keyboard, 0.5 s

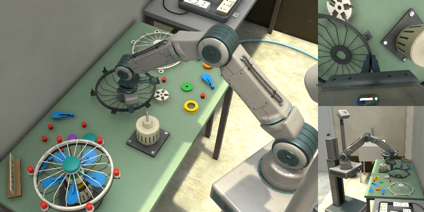R -110 1146 930, 0 100 1, 24 1 -97, 5. Base. Camera 1199, 0 77 64, 100 0 0

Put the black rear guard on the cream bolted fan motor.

> d30 r83 s29 i1 q8 x5
